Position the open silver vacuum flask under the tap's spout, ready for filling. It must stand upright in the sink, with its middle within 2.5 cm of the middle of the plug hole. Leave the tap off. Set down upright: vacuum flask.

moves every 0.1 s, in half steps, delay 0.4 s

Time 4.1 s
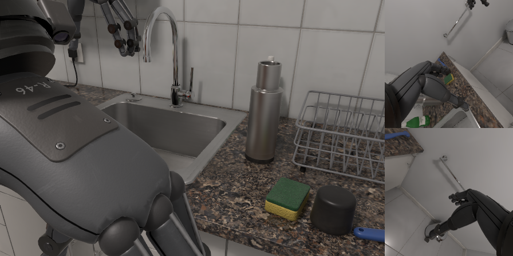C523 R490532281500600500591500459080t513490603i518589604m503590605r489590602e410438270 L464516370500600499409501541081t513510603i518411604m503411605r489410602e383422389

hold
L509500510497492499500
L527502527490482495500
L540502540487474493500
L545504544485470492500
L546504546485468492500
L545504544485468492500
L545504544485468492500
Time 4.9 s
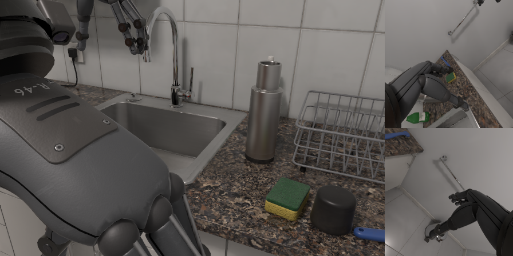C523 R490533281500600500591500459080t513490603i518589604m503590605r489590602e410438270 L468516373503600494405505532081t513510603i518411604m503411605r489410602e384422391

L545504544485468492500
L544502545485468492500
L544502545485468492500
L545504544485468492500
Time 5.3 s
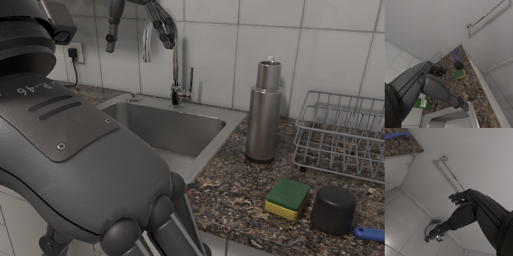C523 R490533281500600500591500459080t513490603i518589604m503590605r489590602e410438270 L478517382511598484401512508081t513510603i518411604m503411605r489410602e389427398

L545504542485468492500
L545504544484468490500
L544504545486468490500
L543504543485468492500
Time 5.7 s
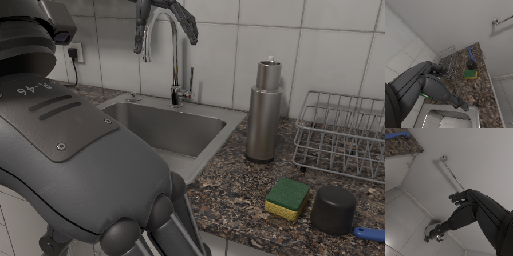C523 R490533281500600500591500459080t513490603i518589604m503590605r489590602e410438270 L489518392520595476403517483081t513510603i518411604m503411605r489410602e393432404

L545502542485468492500
L547502542485468492500
L545504542485468492500
L543504543485468492500
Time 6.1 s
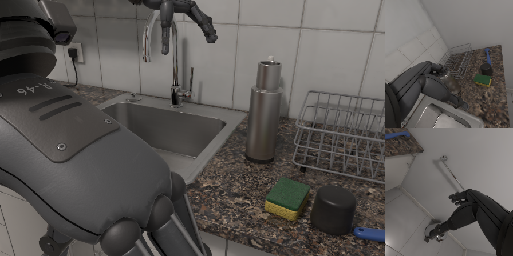C523 R490533281500600500591500459080t513490603i518589604m503590605r489590602e410438270 L499519402533590472411519458081t513510603i518411604m503411605r489410602e398438411

L544504545485468492500
L545504544485468492500e527538519
L547504542485468492500
L545504542485468492500
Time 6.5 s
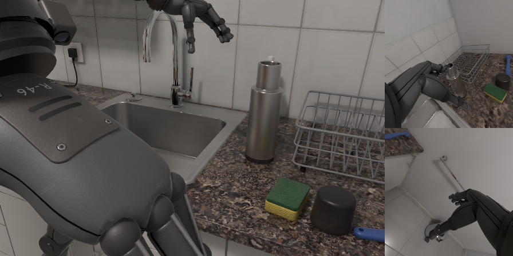C523 R490533281500600500591500459080t513490603i518589604m503590605r489590602e410438270 L509520411544585471425517436081t513510603i518411604m503411605r489410602e404444414

L544502541487468492500
L544502541487468492500
L545504542485468492500
L542504541485470492500
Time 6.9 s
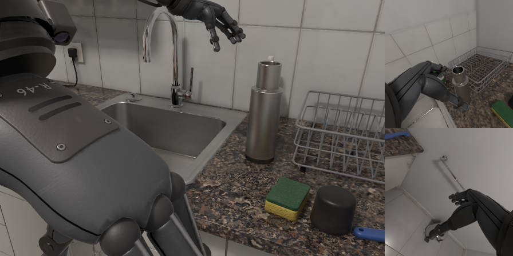C523 R490533281500600500591500459080t513490603i518589604m503590605r489590602e410438270 L520521420555579473444511418081t513510603i518411604m503411605r489410602e410452418

L539502536487474492500
L526500523492482494500
L511500509
L501498502500498500500
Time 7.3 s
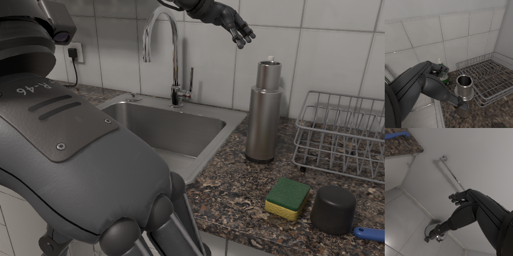C523 R490533281500600500591500459080t513490603i518589604m503590605r489590602e410438270 L530522429565572479465504406081t513510603i518411604m503411605r489410602e418460419

hold
Lt500499500i500501500m500501500r500501500
L505512496t500496501i500505501m500505500r500505500
L517532493t500495501i500507501r500505500
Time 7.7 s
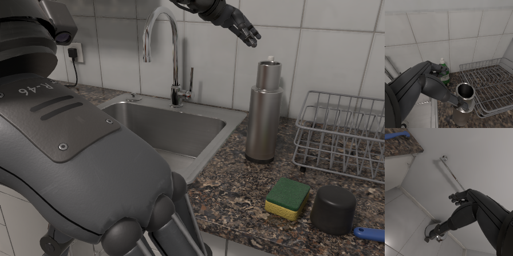C523 R490533281500600500591500459080t513490603i518589604m503590605r489590602e410438270 L535522434570569482475500403081t513510603i518411604m503411605r489410602e423465419

L525548492t500492501i500507501m500505500r500505500
L529558491i500505500m500505500r500505500
L527556492t500495500i500504500m500505500r500505500
L523550493t500496500i500504500m500505500r500505500
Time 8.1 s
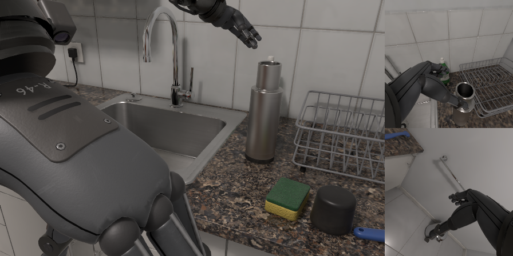C523 R490533281500600500591500459080t513490603i518589604m503590605r489590602e410438270 L536524433570570482475500403081t513508604i518415605m503413605r490413602e424465419

L517538495t500496500i500504500m500505500r500505500
L511524496t500496500i500504500m500505500r500505500
L506512498t500496500i500504500m500505500r500505500
Lt500496500i500504500m500505500r500505500
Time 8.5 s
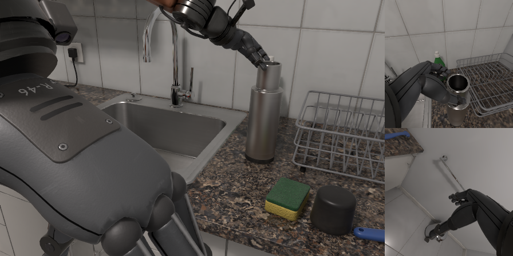C523 R490533281500600500591500459080t513490603i518589604m503590605r489590602e410438270 L542536432569570482475500403067t513500605i518422605m503420605r490419602e430476419

Lt500496500i500504500m500505500r500505500
Lt500496500i500504500m500505500r500505500
Lt500501500i500504500m500505500r500505500
Lt500491500i500504500m500502500r500504500
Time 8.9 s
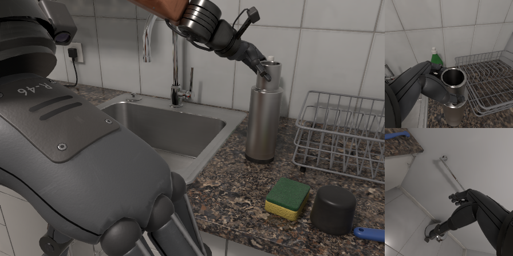C523 R490533281500600500591500459080t513490603i518589604m503590605r489590602e410438270 L544541431570570482475500403057t513496605i518427605m504426605r490426602e433482419

Lt501473496i500513499m500506499r500503500
Lt503457488i499522496m500511498
Lt504456485i499525494m500513496
Lt504456484i499528493m500517496r500507499
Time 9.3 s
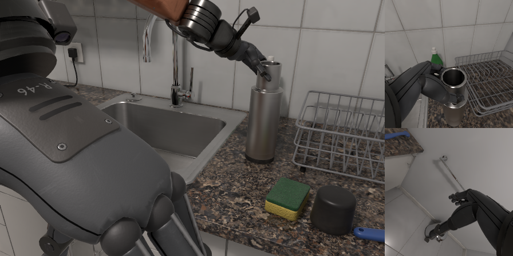C523 R490533281500600500591500459080t513490603i518589604m503590605r489590602e410438270 L544541431570570482475500403052t513495605i518430605m504430605r490432602e433482419

hold
hold
L500492500r501507499
L498476501
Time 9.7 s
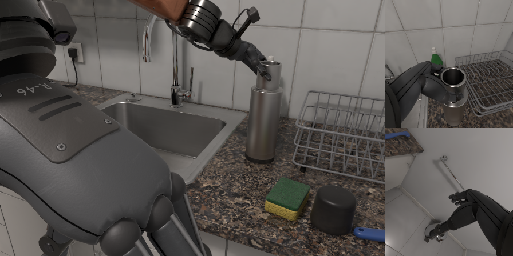C523 R490533281500600500591500459080t513490603i518589604m503590605r489590602e410438270 L544541431570570482475500403048t513490605i517430605m503429605r490433602e433482419

L492456501499496498500
R497498499 L480442502500492500500
L457444509500490500500
L428462519500488500500e448444514
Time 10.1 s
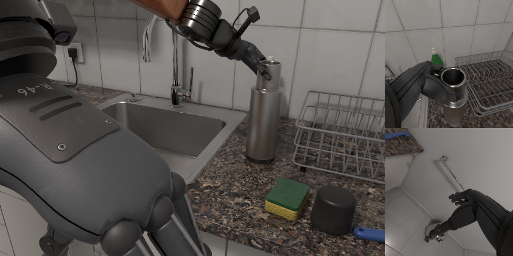C523 R490533281500600500591500459080t513490603i518589604m503590605r489590602e410438270 L544540431569570482475500403048t513491605i517431605m502430605r489434602e433482419

L411482524500486500500e438448515
L407492525500486500500
L412496521500488500500
L424496518500490500500t502455483
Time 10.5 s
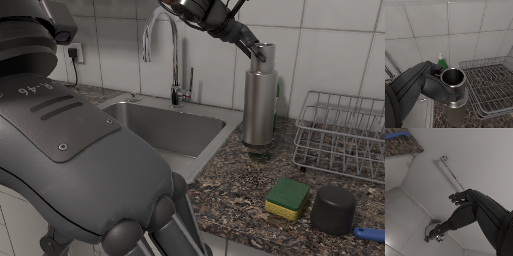C523 R490533281500600500591500459080t513490603i518589604m503590605r489590602e410438270 L537530433571569487481500402048t513491605i517431605m502430605r489435602e429473419

L436498516500490500500
L448500514500492500500
L467498508500496500500
hold
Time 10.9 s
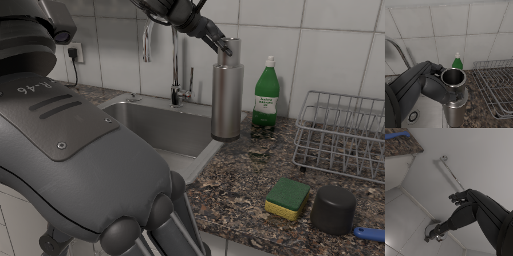C523 R490533281500600500591500459080t513490603i518589604m503590605r489590602e410438270 L518529438572569494491500400048t514491605i517431605m502430605r489435602e415464422

hold
L496498501
L475498506500498500500
L452500513500496500500
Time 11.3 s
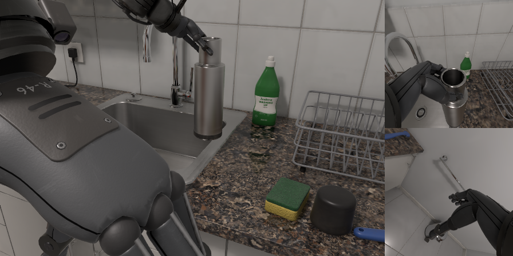C523 R490533281500600500591500459080t513490603i518589604m503590605r489590602e410438270 L509529441572569497496500400048t513491605i517431605m502430605r489435602e408460423

L433508519500494500500
L420516525500492500500
L415530529500490500500
L418544532500490500500
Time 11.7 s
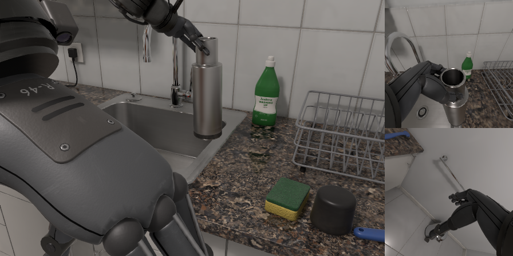C523 R490533281500600500591500459080t513490603i518589604m503590605r489590602e410438270 L506529442572570498497500400048t513491605i517431605m502430605r489435602e406459423

L424556532503492501500
L432566532503492501500
L441574531500490500500
L449580531500490500500
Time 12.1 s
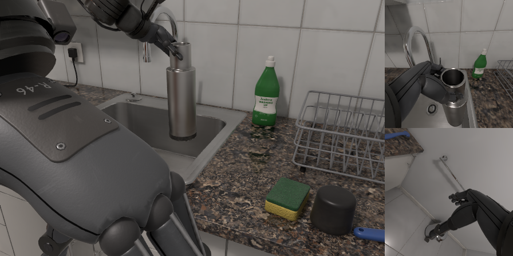C523 R490533281500600500591500459080t513490603i518589604m503590605r489590602e410438270 L489534448572570503503500400048t513491605i517431605m502430605r489435602e395458425

L454582533502490499500
L456582535502492499500
L457578543501492502500
L462570554501492502500
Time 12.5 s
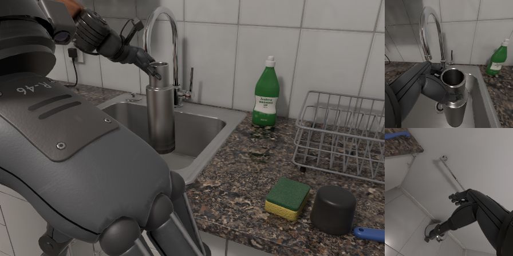C523 R490533281500600500591500459080t513490603i518589604m503590605r489590602e410438270 L475550455571570508510501401048t512491605i517431605m502430605r489435602e386468429

L472552565500494500500e497542503
L481538573
L488528567500498500500
L492528553
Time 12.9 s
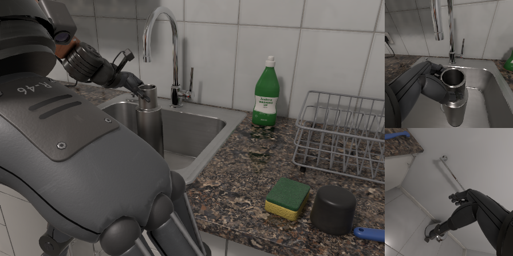C523 R490533281500600500591500459080t513490603i518589604m503590605r489590602e410438270 L466568464570570513517502401048t512491605i517431605m502430605r489435602e380484433

L494528533
L497526516
L499520504
L500514500
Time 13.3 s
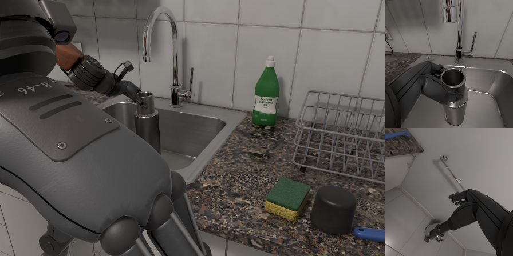C523 R490533281500600500591500459080t513490603i518589604m503590605r489590602e410438270 L463577479570570514519501402048t512491605i517431605m502430605r489435602e380493433

L497510499
L497506499
Lt502456483m502516496r500506499
L499504498500500500500
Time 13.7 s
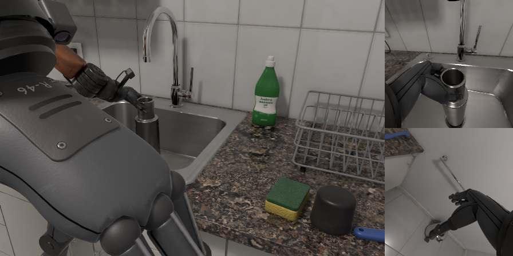C523 R490533281500600500591500459080t513490603i518589604m503590605r489590602e410438270 L462583483570570514519502402048t512491605i517431605m502430605r489435602e381499433

hold
hold
Lt500465491i500521496m501512498r500504500
L500502500t500488499i500507500m500504500r500501500
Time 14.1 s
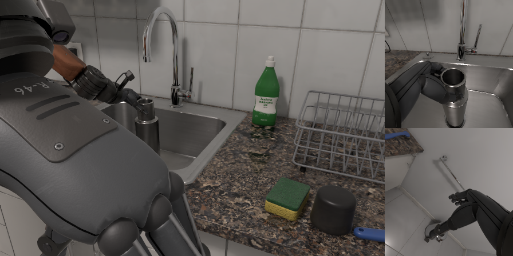C523 R490533281500600500591500459080t513490603i518589604m503590605r489590602e410438270 L462584483570570515519502402048t513491605i517431605m503430605r489435602e381501433

Lt500501500i500499500m500499500r500499500
L499500498t500503500i499497500m500497500r500496500
Lt500504500i499495500m500495500r500494500
L498498501t500517498i500484499m500483499r500484500
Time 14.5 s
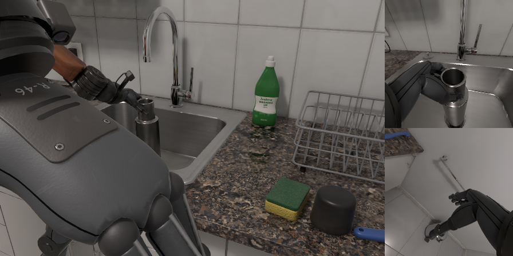C523 R490533281500600500591500459080t513490603i518589604m503590605r489590602e410438270 L462584483570570515519502402048t513491604i518431605m504430605r489435602e381501433

L499496504t500519498i500482498m500483500r501479500
L497492505t500513498
L487482500i500496499m500496500
L471472494t499500500r500497500
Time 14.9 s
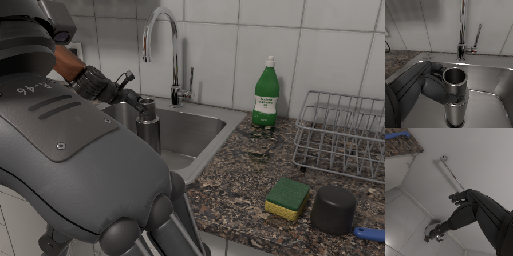C523 R490533281500600500591500459080t513490603i518589604m503590605r489590602e410438270 L462584483570570515519502402058t513496605i517425606m504425606r489430602e381501433

L455460489i500501501
L444452482
L441458458
L443468432
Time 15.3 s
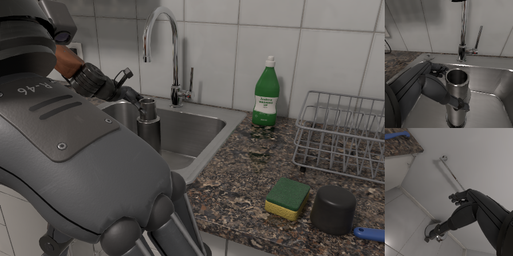C523 R490533281500600500591500459080t513490603i518589604m503590605r489590602e410438270 L460581483570570515519502402081t513512603i517410604m504410606r490411602e380499433

L449478424e448468483
L454484428e457474484
L462488441
L471492455
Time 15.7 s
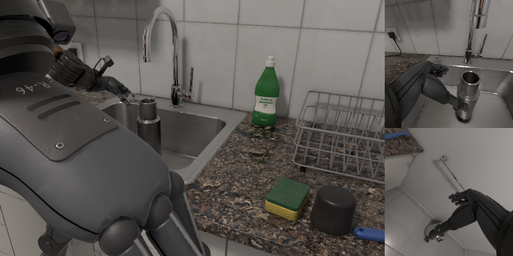C523 R490533281500600500591500459080t513490603i518589604m503590605r489590602e410438270 L448572476570570515519502402081t512511603i517411604m504410605r489410602e369489431

L483494474
hold
hold
hold
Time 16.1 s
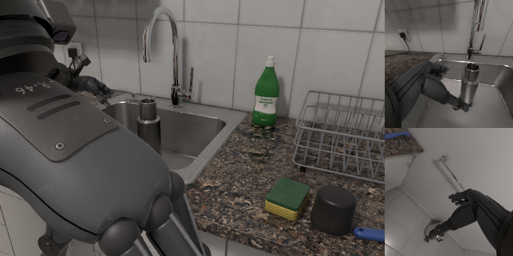C523 R490533281500600500591500459080t513490603i518589604m503590605r489590602e410437270 L439569462570570515519502402081t512511603i517411604m504410605r489410602e359483428

hold
hold
hold
hold
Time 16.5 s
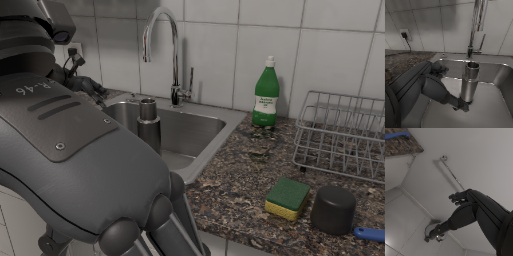C523 R490533281500600500591500459080t513490603i518589604m503590605r489590602e410438270 L437568460570570515519502402081t512511603i517411604m504410605r489410602e357482427

hold
hold
hold
hold
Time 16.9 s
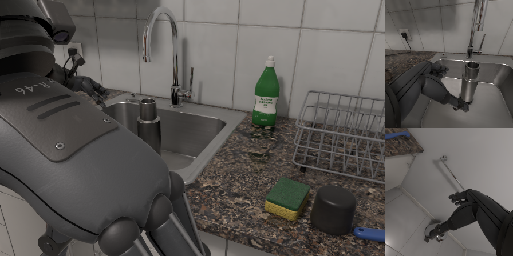C523 R490533281500600500591500459080t513490603i518589604m503590605r489590602e410438270 L437568460570570515519502402081t512511603i517411604m504410605r489410602e357482427

hold
hold
hold
hold
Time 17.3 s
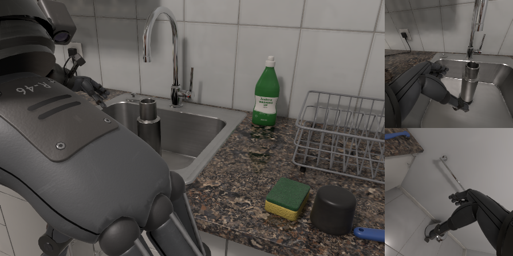C523 R490533281500600500591500459080t513490603i518589604m503590605r489590602e410438270 L438568460570570515519502402081t512511603i517411604m504410605r489410602e357482427

done
